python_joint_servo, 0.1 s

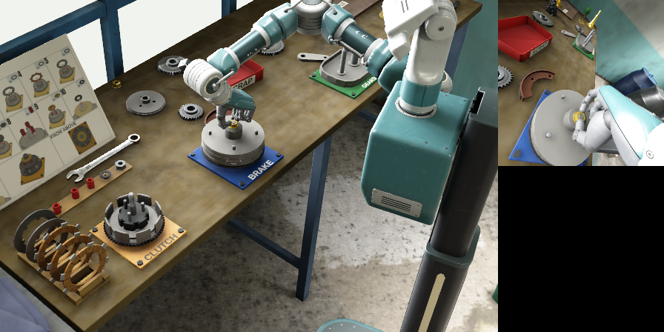R joints 104 21 -111 90 -76 111 1, 496 -100 955, 0 0 -100, -44 -90 0, 6, tips 17 32 106, 20 61 108, 6 45 62, -10 42 56, -22 41 51. Torso joints 664. Base. Camera -75 1145 2044, 29 -69 -67, -91 -42 3
arm.servo_j([1.811, 0.365, -1.944, 1.569, -1.330, 1.938, 0.021])
arm.gripper.move(0.006)
arm.move_thumb(0.017, 0.032, 0.106)
arm.move_index(0.020, 0.061, 0.108)
arm.move_middle(0.006, 0.045, 0.062)
arm.move_ring(-0.010, 0.042, 0.056)
arm.move_little(-0.022, 0.041, 0.051)
torso.move(0.664)
base.move(0.000, 0.000, 0.000)

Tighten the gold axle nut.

arm.servo_j([1.759, 0.375, -1.913, 1.395, -1.114, 1.942, 0.387])
arm.gripper.move(0.000)
arm.move_thumb(0.019, 0.042, 0.101)
arm.move_index(0.021, 0.049, 0.101)
arm.move_ring(-0.011, 0.042, 0.056)
arm.move_little(-0.021, 0.041, 0.051)
